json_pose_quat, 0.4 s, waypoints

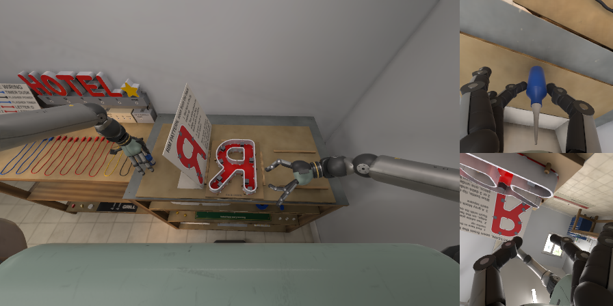R 398 -161 169, -1 93 -37, -91 -16 -38, 46, tips 0 -33 144, 23 103 129, 0 31 147, -23 100 132. L 556 414 69, 6 -20 -98, 97 25 1, 30, tips 0 25 145, 23 -80 145, 0 -23 147, -23 -78 145. Base. Head 0 55. Camera 127 0 729, 57 0 -82, 0 -100 0
{"right": {"position": [0.398, -0.161, 0.169], "rotation": [0.470, -0.696, 0.447, 0.310], "gripper": 0.046, "thumb": [0.000, -0.033, 0.144], "index": [0.023, 0.103, 0.129], "middle": [0.000, 0.031, 0.147], "ring": [-0.023, 0.100, 0.132]}, "left": {"position": [0.556, 0.414, 0.069], "rotation": [0.083, 0.610, 0.786, -0.061], "gripper": 0.030, "thumb": [0.000, 0.025, 0.145], "index": [0.023, -0.080, 0.145], "middle": [0.000, -0.023, 0.147], "ring": [-0.023, -0.078, 0.145]}, "base": [0.000, 0.000, 0.000], "head": [0.001, 0.961]}

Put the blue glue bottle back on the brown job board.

{"right": {"ring": [-0.023, 0.104, 0.128]}, "left": {"position": [0.556, 0.414, 0.076], "gripper": 0.047, "thumb": [0.000, 0.034, 0.145], "index": [0.023, -0.090, 0.139], "middle": [0.000, -0.031, 0.147], "ring": [-0.023, -0.089, 0.139]}}
